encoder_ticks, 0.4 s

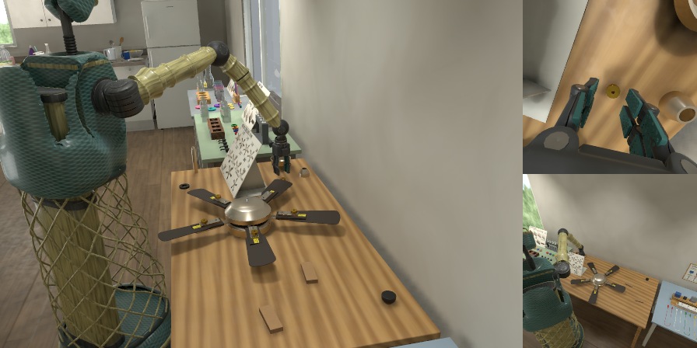R joints 106 12 -26 80 -137 34 72, 748 -571 822, 0 0 -100, 79 -61 0, 46. Torso joints 784. Base. Camera -1208 -1509 1708, 81 44 -39, 46 -89 -4
3251,2181,1747,2963,486,2433,2865,46,784,0,0,2048

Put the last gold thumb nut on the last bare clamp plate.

3211,2195,1764,2925,485,2424,2870,46,783,0,0,2048
